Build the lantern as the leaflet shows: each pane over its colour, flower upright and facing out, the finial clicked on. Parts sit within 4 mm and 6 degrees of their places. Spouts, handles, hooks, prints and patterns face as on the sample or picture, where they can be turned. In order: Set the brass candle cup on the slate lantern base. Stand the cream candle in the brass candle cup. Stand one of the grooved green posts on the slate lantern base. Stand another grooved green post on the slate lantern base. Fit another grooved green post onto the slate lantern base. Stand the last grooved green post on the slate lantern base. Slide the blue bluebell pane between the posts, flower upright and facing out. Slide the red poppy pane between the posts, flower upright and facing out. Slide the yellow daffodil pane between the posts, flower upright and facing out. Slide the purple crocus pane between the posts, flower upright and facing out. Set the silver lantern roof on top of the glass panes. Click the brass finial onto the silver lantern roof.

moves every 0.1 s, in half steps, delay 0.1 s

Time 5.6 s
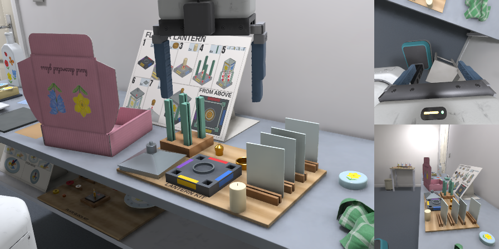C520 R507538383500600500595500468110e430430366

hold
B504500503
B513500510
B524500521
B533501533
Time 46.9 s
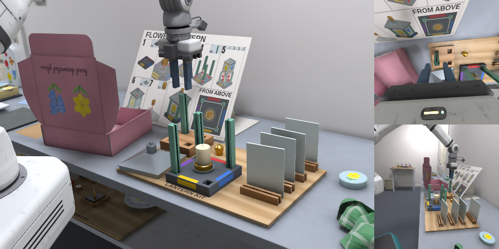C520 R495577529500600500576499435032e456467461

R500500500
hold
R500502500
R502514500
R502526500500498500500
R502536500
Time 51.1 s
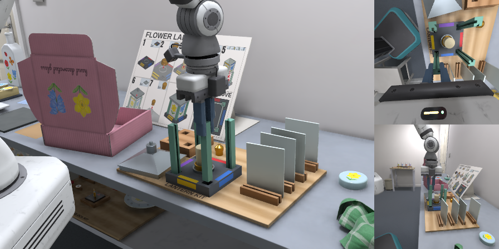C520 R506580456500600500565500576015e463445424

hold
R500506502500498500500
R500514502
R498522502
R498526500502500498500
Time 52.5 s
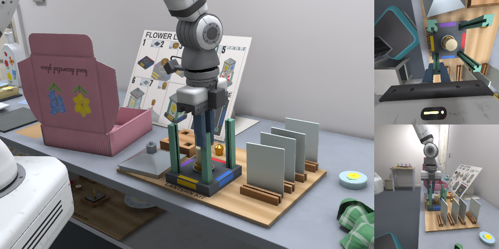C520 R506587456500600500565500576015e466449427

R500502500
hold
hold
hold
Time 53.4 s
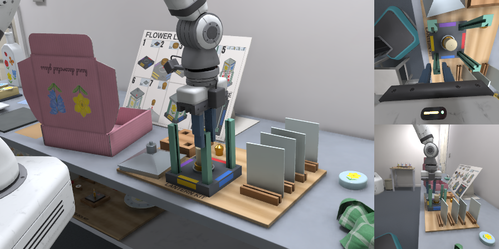C520 R506586456500600500565500576027e465448426

R510422498500498500490
R534432493500496500500
R562456489500492500500
R588488486500488500500
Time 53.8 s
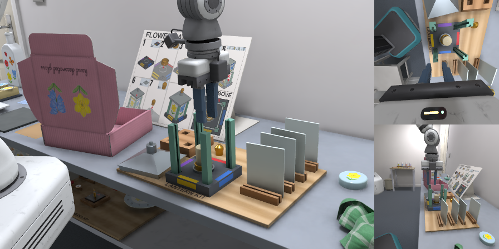C520 R509571456500600500563499577026e459442421

R598512486500486500500
R590534486498488500500
R572548488498492500500
R544548493500494500500
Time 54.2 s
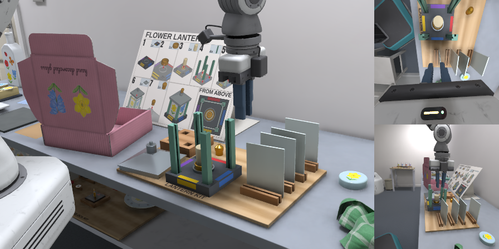C520 R528573453500600500556500583017e470448420

R520540496
R506528498
R502518500
R500512502
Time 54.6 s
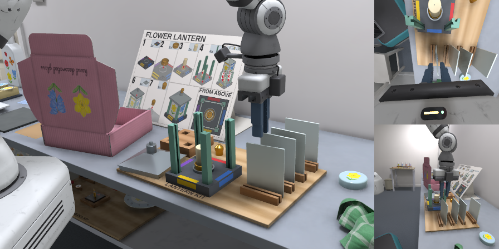C520 R534581452499600500554500584017e477455422

R500506500
R500504500
hold
hold
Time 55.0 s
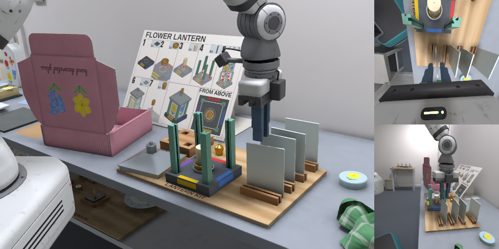C520 R535583452500600500554500584017e478456423

hold
R498512500
R498524500
R498532500
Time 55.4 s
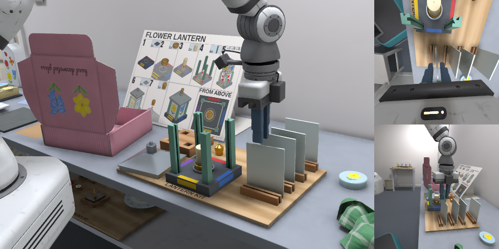C520 R534585452500600500554500584017e479456423

R500530500
R500524500
R500518500500500500483
R500512500
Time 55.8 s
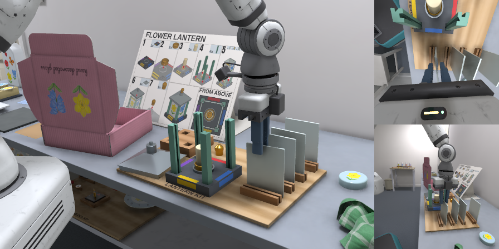C520 R534591452500600500554500584017e481459424

R500508500
hold
hold
hold
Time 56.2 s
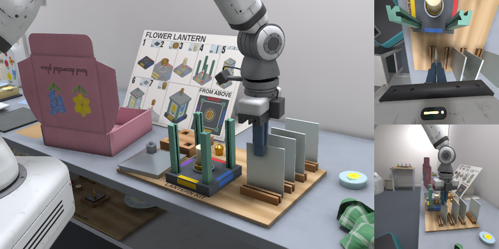C520 R534592452500600500554500584003e482460425

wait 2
R500482500
R498464500500502500500
R496444498500504500500
R492432498500512500500
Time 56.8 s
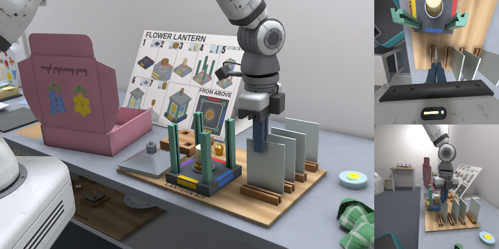C520 R534589452499600500555500584003e481458424

R476418499500536500500
R460412499500562500500
R452416505500580500500
R452426511500588500500
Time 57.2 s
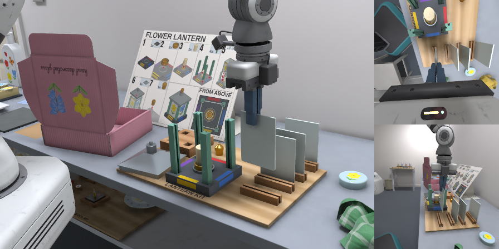C520 R529572452500600500574500567003e470448420

R456436519500592502500
R461440525500594502500
R467446533500594502500
R475454539500592500500
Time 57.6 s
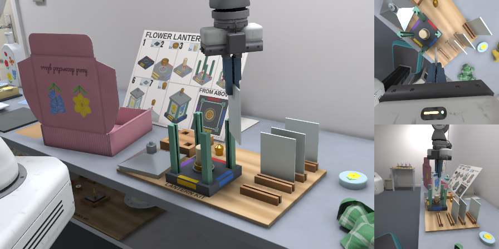C520 R521559454500600500599500515003e458440417

R481468544500586500500
R487482542500576500500
R493502532500554500500
R496520520500532502500
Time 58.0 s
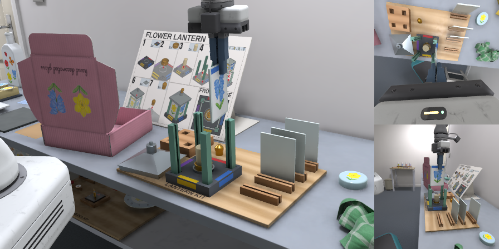C520 R516551464500600500585500447003e453439418

R500524510
R502518504500504500500
R500510500
R500508498
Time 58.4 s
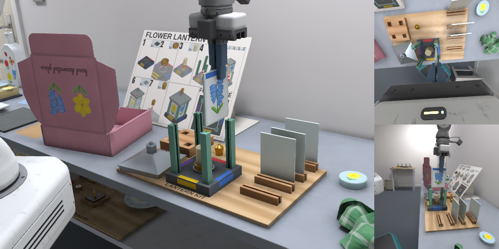C520 R515554467499600500576500435003e455441421

hold
hold
hold
R500506502
